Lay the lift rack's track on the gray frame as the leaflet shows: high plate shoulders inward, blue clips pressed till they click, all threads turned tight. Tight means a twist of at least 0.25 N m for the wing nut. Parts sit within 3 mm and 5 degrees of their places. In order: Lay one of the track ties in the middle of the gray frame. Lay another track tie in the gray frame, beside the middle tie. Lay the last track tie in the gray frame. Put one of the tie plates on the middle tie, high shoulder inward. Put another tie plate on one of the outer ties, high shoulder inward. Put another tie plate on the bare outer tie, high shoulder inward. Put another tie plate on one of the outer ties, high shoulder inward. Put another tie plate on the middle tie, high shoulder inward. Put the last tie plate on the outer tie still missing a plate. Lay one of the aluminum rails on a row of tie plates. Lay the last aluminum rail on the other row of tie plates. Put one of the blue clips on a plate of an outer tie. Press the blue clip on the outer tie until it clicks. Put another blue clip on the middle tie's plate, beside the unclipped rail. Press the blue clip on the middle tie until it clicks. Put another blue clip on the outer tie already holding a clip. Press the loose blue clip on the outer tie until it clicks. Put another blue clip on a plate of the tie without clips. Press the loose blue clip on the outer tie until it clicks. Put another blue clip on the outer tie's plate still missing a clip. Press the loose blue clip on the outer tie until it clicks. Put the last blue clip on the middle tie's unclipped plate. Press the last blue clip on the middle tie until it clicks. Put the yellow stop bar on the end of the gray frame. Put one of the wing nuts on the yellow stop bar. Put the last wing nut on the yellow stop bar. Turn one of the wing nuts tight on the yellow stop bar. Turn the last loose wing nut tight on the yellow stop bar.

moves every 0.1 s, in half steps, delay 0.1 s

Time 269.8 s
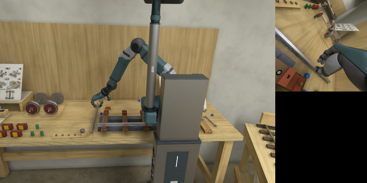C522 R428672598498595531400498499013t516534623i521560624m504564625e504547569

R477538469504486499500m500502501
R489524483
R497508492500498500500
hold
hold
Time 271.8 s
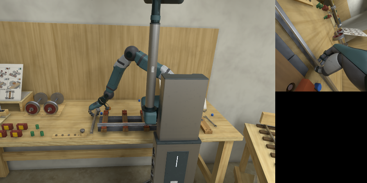C522 R424688595497594534400500491013t516532624i521561625m504560626e494560569

Rt499503500i500496500m500500499
Rt500499500i500495500
Rt500501500i500499500m500497499
Rt501506498i500497498m500495499
Rt501511497i500496498m500495499
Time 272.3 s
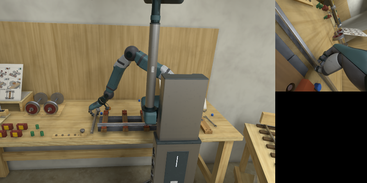C522 R424688595497594534400500491010t515533624i521557626m504557625e494560569

Rt501511497i500495498
hold
Rm500495498
R500498500i499495498
R500488500
R500474500
R503460497
R504448493
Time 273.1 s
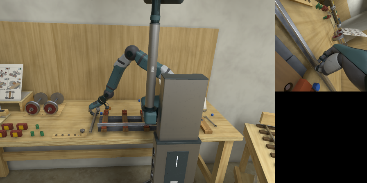C522 R424686595497594534400500491007t516534624i521557625m504556625e495558568

R507434484500498500500
R509418477500496500500
R511408475500496500500
R513402473500496500500t499510497i500493498m500499500
R513402473499496499500
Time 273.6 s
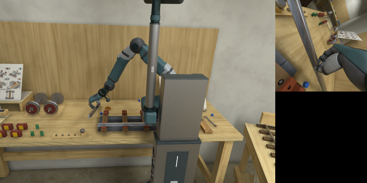C522 R426667590495594534401499489006t516535624i521558625m504554625e504544564

R513402473500496497500
R513400473500494500500i499492497m500497499
R514402472
R513408476500496500500
R511418477
